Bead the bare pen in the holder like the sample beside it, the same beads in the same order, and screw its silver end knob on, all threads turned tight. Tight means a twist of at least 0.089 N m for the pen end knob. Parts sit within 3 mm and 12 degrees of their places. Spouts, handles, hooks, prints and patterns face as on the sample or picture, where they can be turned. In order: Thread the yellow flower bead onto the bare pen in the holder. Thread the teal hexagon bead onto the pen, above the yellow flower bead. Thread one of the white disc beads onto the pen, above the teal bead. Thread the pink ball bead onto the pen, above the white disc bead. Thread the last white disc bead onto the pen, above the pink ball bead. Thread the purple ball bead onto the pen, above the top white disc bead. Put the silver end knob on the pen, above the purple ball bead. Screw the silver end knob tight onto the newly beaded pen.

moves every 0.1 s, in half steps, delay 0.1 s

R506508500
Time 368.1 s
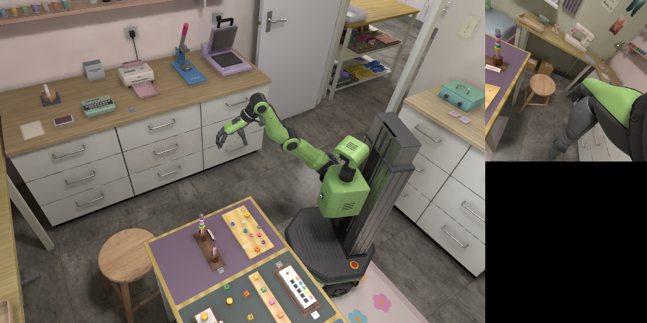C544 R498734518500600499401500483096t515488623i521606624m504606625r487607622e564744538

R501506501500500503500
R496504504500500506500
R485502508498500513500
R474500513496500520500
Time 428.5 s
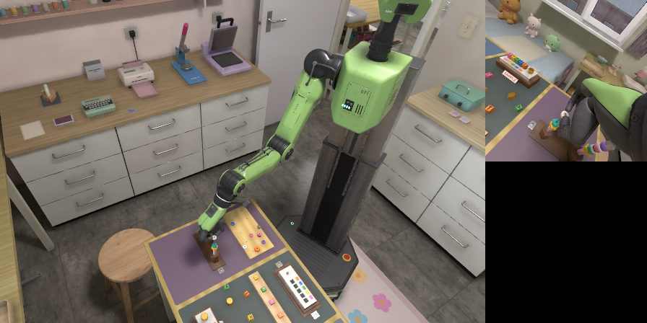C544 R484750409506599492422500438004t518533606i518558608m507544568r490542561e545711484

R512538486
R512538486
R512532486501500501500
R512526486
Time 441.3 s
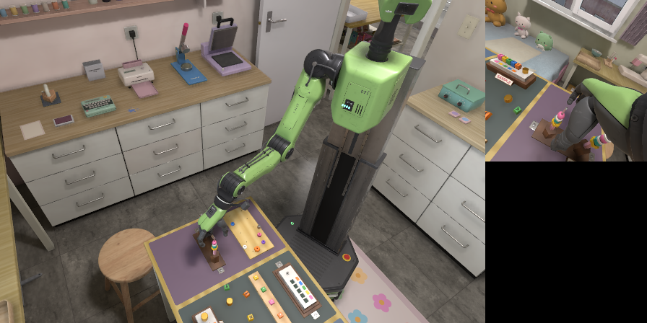C544 R484752411510598484414500448048t515502624i515584618m507544574r490540566e546713488

R526512514492514497500t500512486i501489490
R536516513490516495500t501511485i502489496
R546524512489516494500t501512488i501491499
R552530510486514494500t501511494
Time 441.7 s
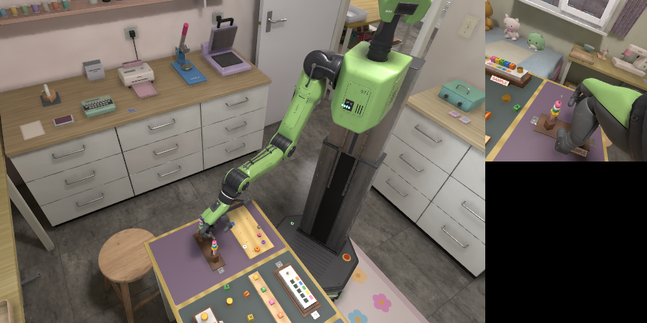C544 R488755417511596475409500458026t516516608i517570608m507544574r490540566e551717496

R556534506488510495500t501510498i501496500
R558536504488508495500t500502499i500499499
R556540503488506495500i501497498m500500498r500500498
R558542502489504497500t500501500i500499500m499500500r500500501
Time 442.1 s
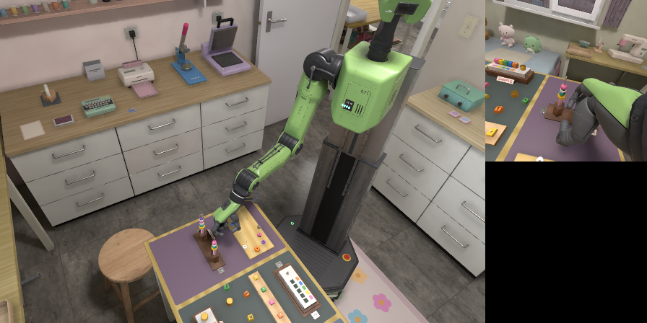C544 R498762421513593465407500464018t517523606i517567607m507544574r490540565e560720504

R557544500492504497500r500500501
R552546498492502497500t501504500m500500501
R550548498t500501500i500499500
R547550498496500498500t500503499i500496499m500500498r500500498
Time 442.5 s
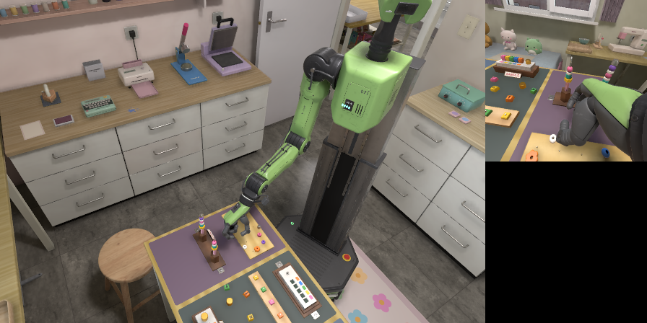C544 R508771423515590459406500465014t517526606i517566608m506544574r490540566e568722508

R541544495t500501500i500499500m500500501r500500499
R534538493499500499500t500502500i500501500m500500501r500500501
R525526491r500500501
R519520491
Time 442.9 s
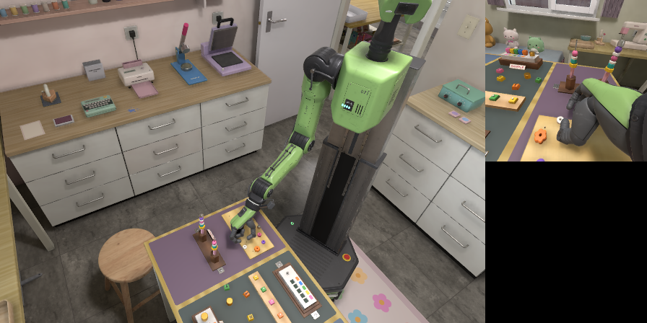C544 R513778424516589457407500464012t517528606i518566608m506544574r490540566e572722509

R516512491501500501500
R513508491
hold
hold
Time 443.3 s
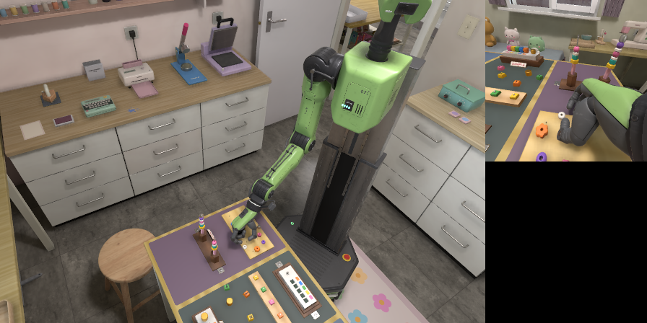C544 R514780424517589457407500464012t517528606i518566608m506544574r490540566e573722510

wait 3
R509506481501500501500
R507512472
R507518472500500500500
R507522475
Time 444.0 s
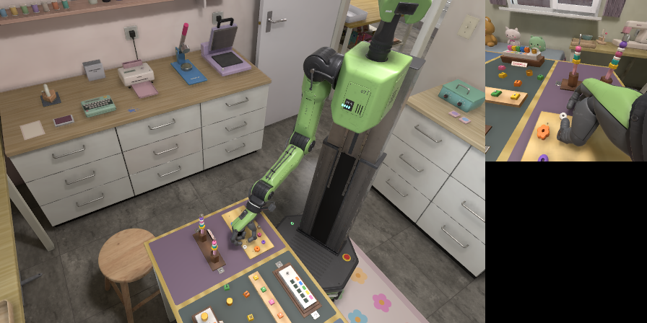C544 R513781422517589457407500463012t517528606i518566608m506544574r490540566e571722507

R508522482501500501500
R508518488
R509510489
hold
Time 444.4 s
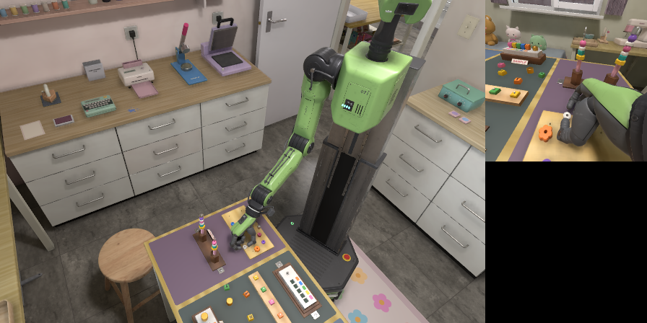C544 R513784421517589457407500463012t517528606i518566608m506544574r490540566e570722505

hold
Rt500505500i500495500
hold
Ri501495500
Ri501495500
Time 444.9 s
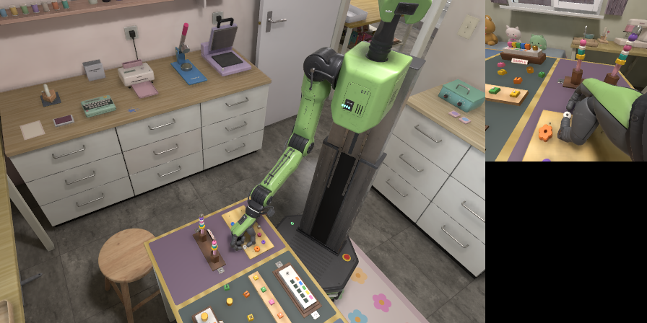C544 R513784421517589457407500463006t517532606i518562608m506544574r490540566e570722505

Ri501495500
Rt501499500i500499500
Rt501500499i500499498m500500499r500500499
Rt501501498i500498498m500500497r500500497
